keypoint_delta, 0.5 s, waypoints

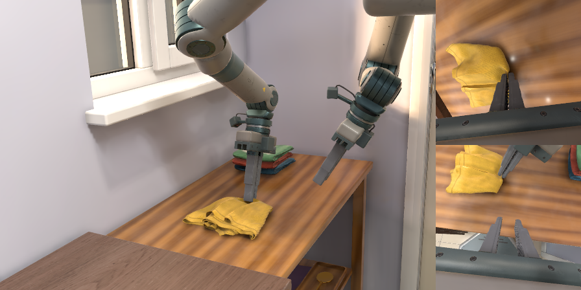R 232 410 1131, -44 86 24, 49 0 87, 29. L 58 477 1188, -17 94 -30, 58 34 74, 3. Base. Camera 1285, -1 27 96, 100 5 0

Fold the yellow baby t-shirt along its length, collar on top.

R500500500 L499500499503502504497499497 B500500500
